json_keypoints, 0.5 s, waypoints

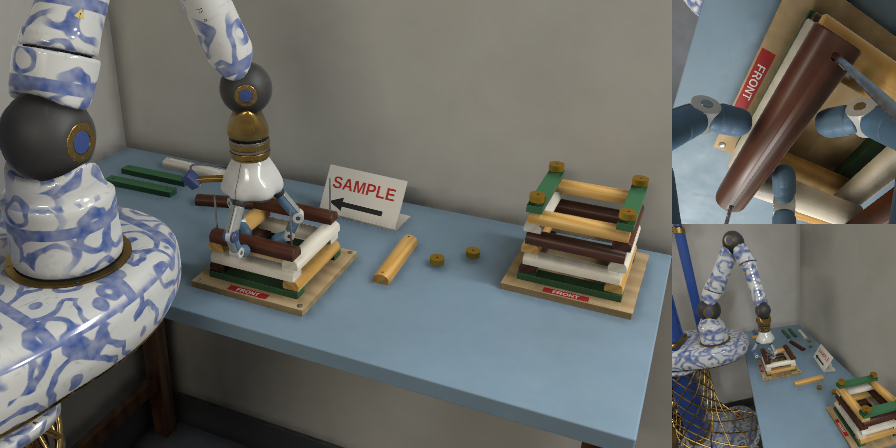R 332 -74 878, 0 -1 -100, 98 20 0, 48, tips 0 -33 133, 27 16 132, -28 16 132. Base. Camera -430 -826 1463, 70 55 -46, 61 -79 0
{"arm": {"points": [332.1, -73.4, 997.9, 299.1, -81.3, 877.9, 365.8, -67.6, 877.9], "thumb": [0.0, -32.5, 132.7], "index": [27.4, 16.0, 132.5], "middle": [-27.5, 16.1, 132.5]}, "base": [0.0, 0.0, 0.000]}

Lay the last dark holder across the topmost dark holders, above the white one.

{"arm": {"points": [333.8, -70.8, 1055.9, 303.1, -78.3, 935.9, 365.2, -65.5, 936.0], "thumb": [0.0, -29.8, 132.2], "index": [25.0, 14.5, 131.5], "middle": [-25.4, 14.6, 131.8]}, "base": [0.0, 0.2, 0.000]}
